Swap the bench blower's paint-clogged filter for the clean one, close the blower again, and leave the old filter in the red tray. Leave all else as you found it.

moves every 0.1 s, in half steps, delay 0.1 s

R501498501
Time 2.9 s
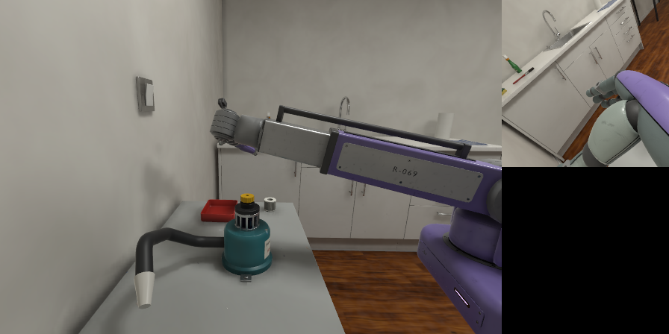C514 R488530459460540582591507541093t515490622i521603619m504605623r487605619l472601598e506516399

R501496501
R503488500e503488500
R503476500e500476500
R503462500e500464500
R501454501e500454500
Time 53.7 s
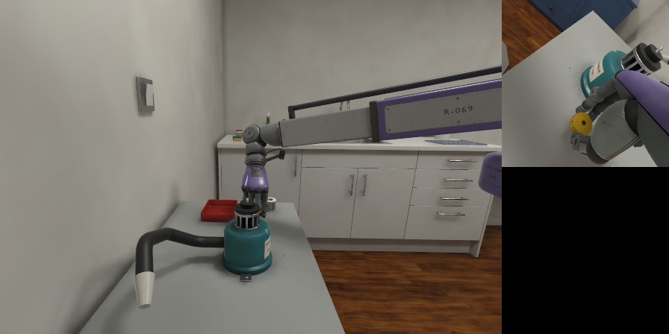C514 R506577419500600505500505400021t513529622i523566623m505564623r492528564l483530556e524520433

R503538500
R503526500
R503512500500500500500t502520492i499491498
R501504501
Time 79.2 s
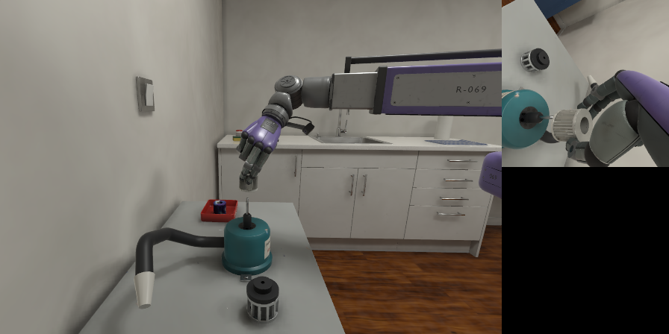C514 R498537384454588508483501401037t516519622i523572623m506571622r492528565l483531556e546491400

R500512494t500512498r500501498
hold
R501498501497498500500
hold
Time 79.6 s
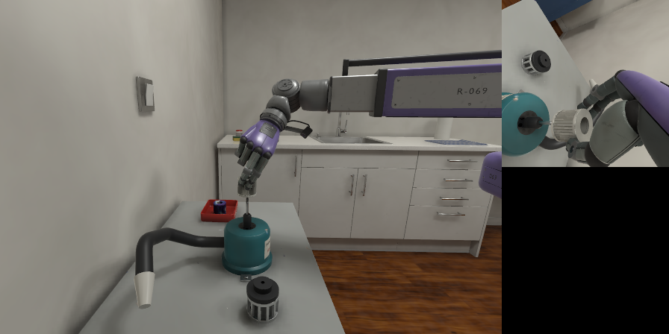C514 R497539382454589507486500401037t515519622i523572623m506571622r492529564l483531556e544492398

hold
Rt500509498i500495499m501497499
hold
hold
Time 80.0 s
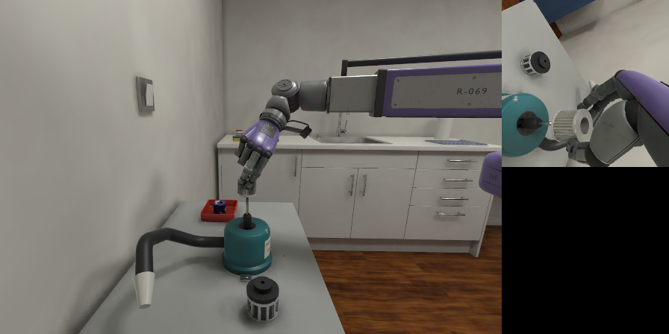C514 R497539382454589506487500401037t515519622i524572623m506571622r492529564l483531556e544493399

R503498503l501500502
hold
hold
hold
R503516497t502509499
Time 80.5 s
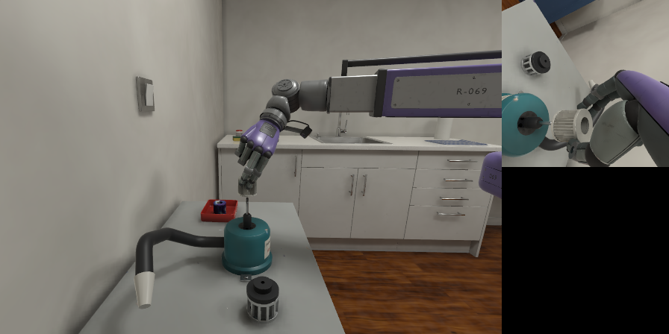C514 R497539382454589506487500401038t514519622i524572623m507571622r492529564l483531557e544493399

R504534496
R503548497
R503550500500500497500
R501544501
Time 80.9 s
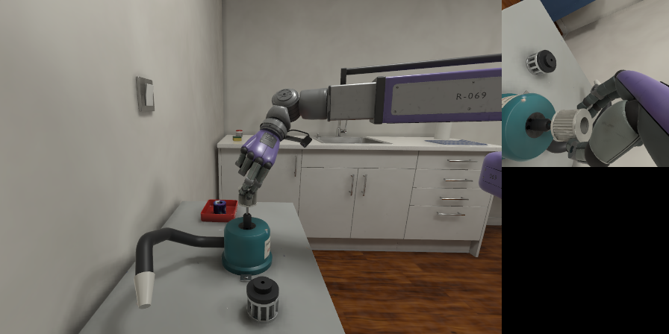C514 R497546382454589506487500401038t515519622i524572623m507571622r492529564l483531557e545497398

R503540500
R503538500
R501540501
R501534501
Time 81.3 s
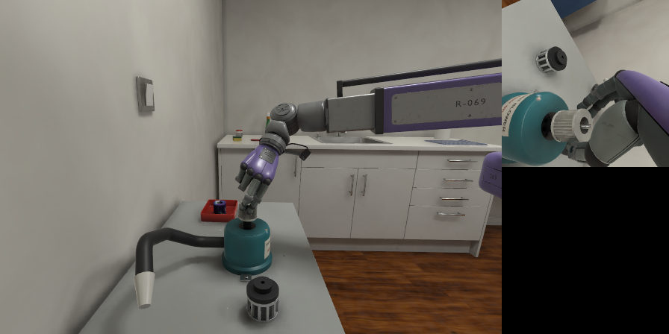C514 R498555382455589506486500401038t515518622i524572623m507571622r492529564l483531557e544506399

R501524501
R503512500
hold
hold
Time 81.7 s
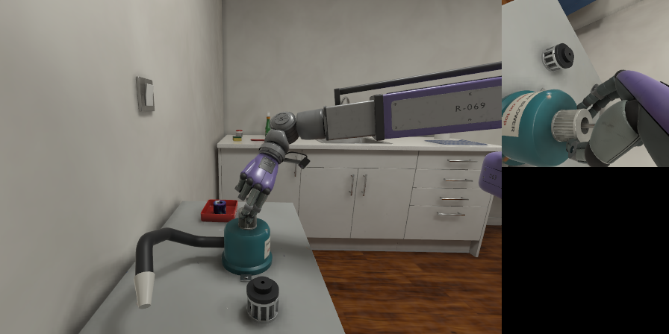C514 R498559382455589506486500401038t514518622i524572623m507571622r492529564l483531557e544509399

Rt503511498i499494500m499496499l500500501
Rt503512498m499495499
Rt502506499i500497500m500498500r500500499
R501500501t500499500i500500499m501500500r500500501l501500500
Ri500501499m501501500r500500501
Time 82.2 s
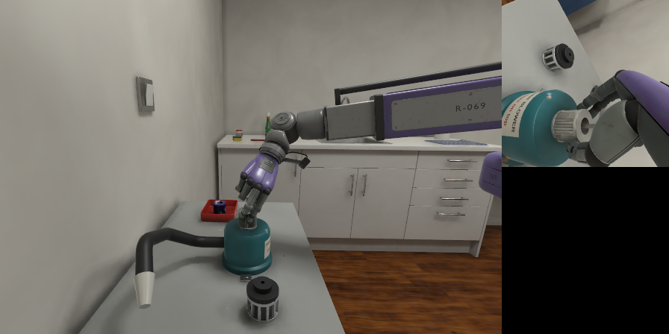C514 R498559382455589506486500401038t514518622i524572623m506571623r492529564l483531557e544509399

Rt500499500r500500499
R501498501t500499500i500501500m500501500r500500499
Rt500499500i500502500m500502500
R501488501t500495500i500505501m500506500r500500501l500500501
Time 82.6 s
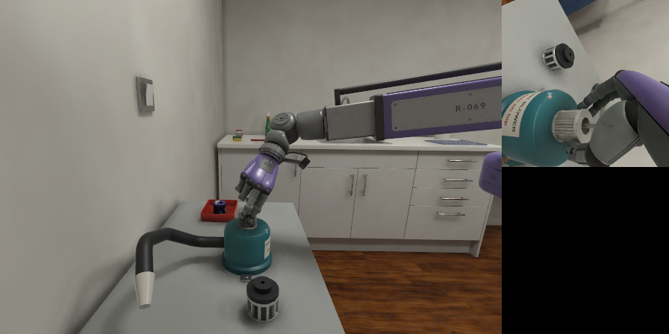C514 R498559382455589506486500401042t514516622i524573622m507573623r492529565l483531556e544509399

R501472501t501493500i500509501m500510500r499500503l499500505
R503446500t501491500i500512500m500512500r500499506
R503422497499498501500t501490500i500512499m500513500r499501509l500501509
R506426476500494500500t500489500i500512499m500512500l500500505
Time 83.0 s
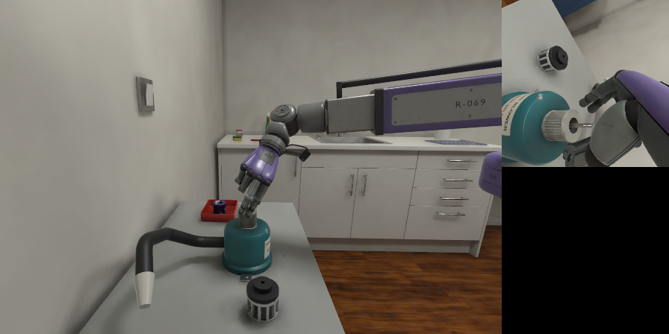C514 R498550382455589506487500401063t515507622i524586623m507586623r492529571l482531562e544501398

R513456440501488501500t500491500i500510499m500510500r499503506l500501508
R519496408501484501500t500495500r500501503
R523522392499482501500r500501503l500501502
R524538390499484501500l500501502
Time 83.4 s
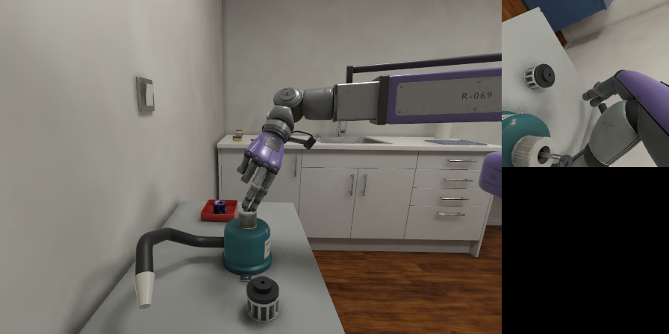C514 R500546369454589503495501400081t515499622i524595622m507595623r491531577l482532569e545497391

R524548393499486501500l500501502
R521558405499484501500
R518570423500484500500
R511568447500486500500
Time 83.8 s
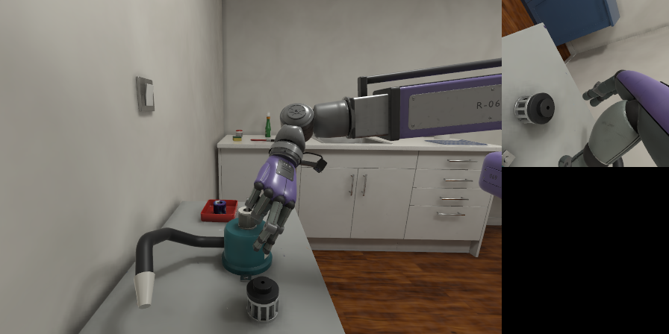C514 R504558347454589498506501400081t515499622i524595622m507596623r491531579l482532570e547508373

R506556473500488500500
R503536491497492500500
hold
hold
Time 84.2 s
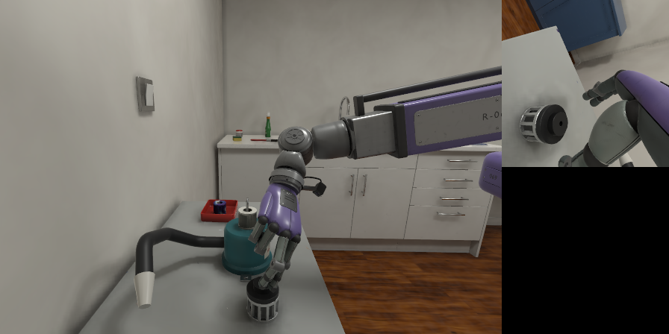C514 R505566343454589495512500401081t515499622i524595622m507596623r491531579l482532570e546514371

hold
R501516501t500501500i500498500m500498500
R501534501t500505500i500495501m500495500
R501556501i500497501
R503562503i500495501m500495500
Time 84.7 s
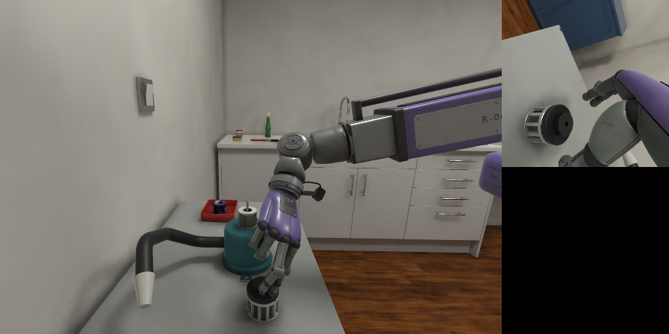C514 R505571343454589494512500401076t515501622i524592622m507593623r491531579l482532570e546520371

R503558503t500504500i500495501m500495500
R503544503
R501522501t500503500
Rt500499500i500501500
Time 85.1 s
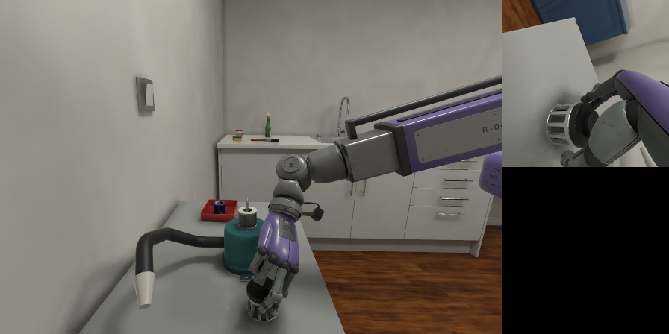C514 R505581343454589494512500401067t515505622i524588623m507588623r491531579l482532570e545527371

Rt500503500i500499500m500497500r500500498l501500500
Rt500500499i500502500m499500500r500500499l500500501
Rt500501500
Rt500506500i500499500m500496500r500500499l500499500
Rt500502500i500497500m500496500r500500499l500500501
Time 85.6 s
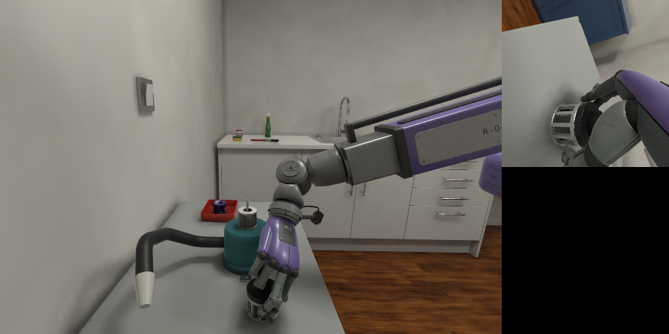C514 R505582343454589494512500401064t515508622i524588623m506586623r491531578l482532570e545527371

Rt500504500i500496500m500495500r500500499
Rt500503500i500496500m500495500r499500500
Ri500496500m500495500r499500500
Ri500496500m500498500
Rt500498500i500496500m500501500r501500500
Ri500496500
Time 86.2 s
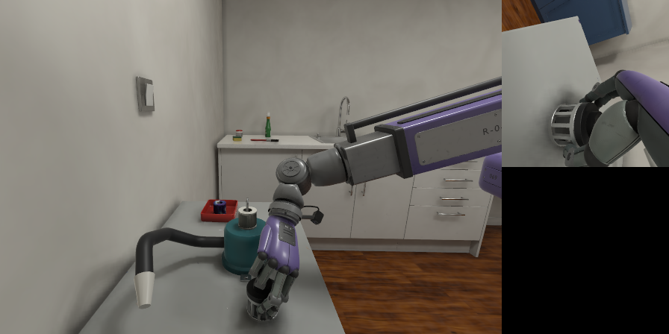C514 R505582343454589494512500401054t515511622i524582623m506581623r491531578l481532571e545527371

Rt500502500i500501500m500498500
Rt500511499i500497500m500494499r500499497l501500498
Rt501518498i499494500m500491498r500499496l502499496
Rt501520497i499491500m500490498r500499496
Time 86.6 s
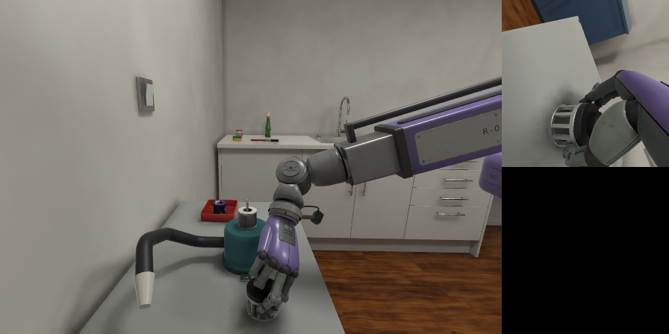C514 R505582343454589494512500401052t515513622i524581623m506580623r492531577l482532569e545527371

R501490501t501518497m500490498r500499496l502499496
R501474501t501518496i499490499m500489497r500499496l502499496
R500450503500502500500r500499496
R500426506500506500500t501518497m500489498r500499496l501499496
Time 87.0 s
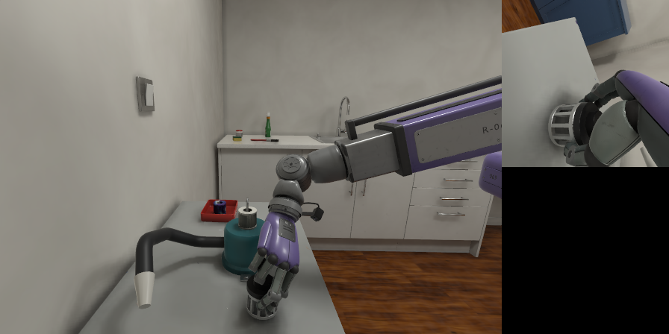C514 R505579343454589494512500401051t515513622i524580623m506579623r492530573l484530564e545526371

R499410513500510500500
R498406523500512500500r500499496l500500497
R495406537500512500500r500499496
R492408553500512500500
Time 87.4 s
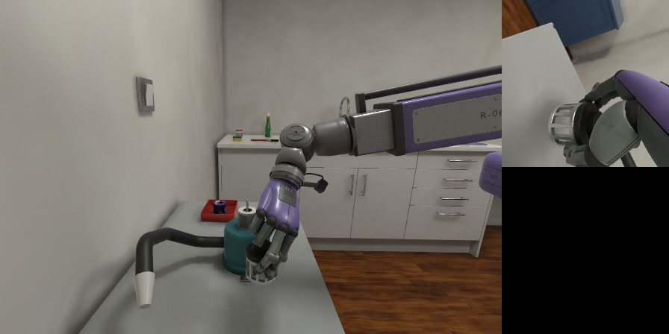C514 R504559348454589498504500400051t515513622i524580623m506579623r492529569l483530560e547509373

R488416565500512500500r500499496l501501498
R485426580500512500500
R484436590501512501500
R481444598500512503500r500500497l500501499
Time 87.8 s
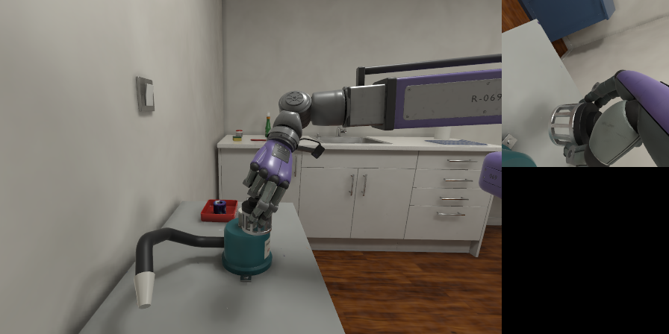C514 R502546360454589501497500400051t515513622i524580623m506579623r492528566l484531558e547499380

R481454595500512500500
R481462592500512500500
R488480574500510500500
R493502548501508501500
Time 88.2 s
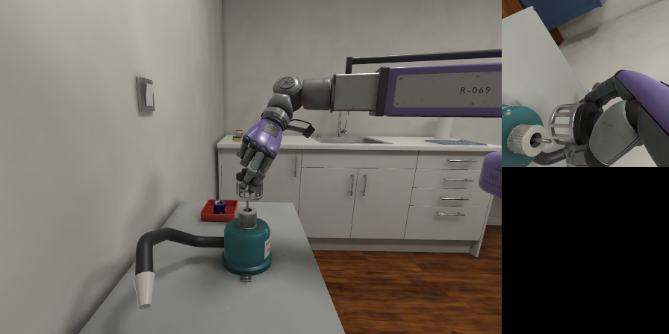C514 R498537380454589505489500401051t515513622i524580623m506579623r492528564l483531556e545491397

R499514521501506501500
R502510507
R501502501500502500500
hold
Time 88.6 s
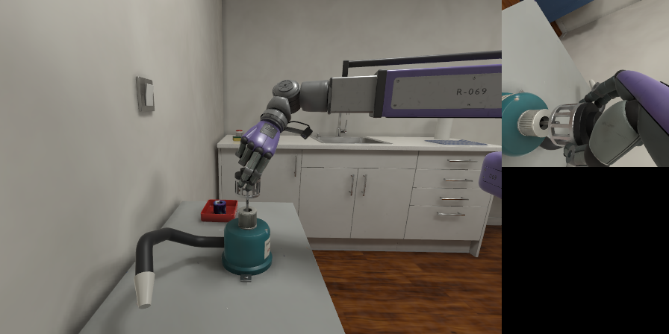C514 R497539382454589507486500401051t515513622i524580623m506579623r492528564l483531556e545493399

hold
R501516499
R501534499
R503546500
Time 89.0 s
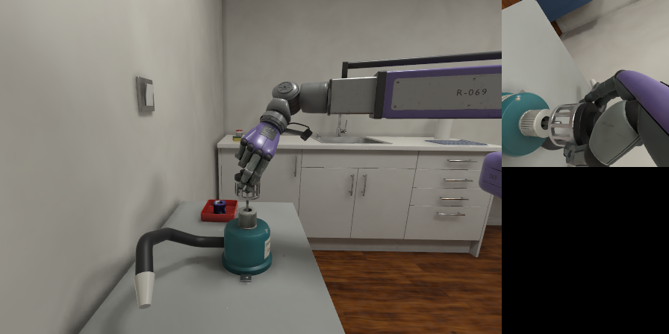C514 R497543382454589507486500401051t515513622i524580623m506579623r492528564l483531556e545496399

R503546500
R503538500501500499500
R503530500
R501522501
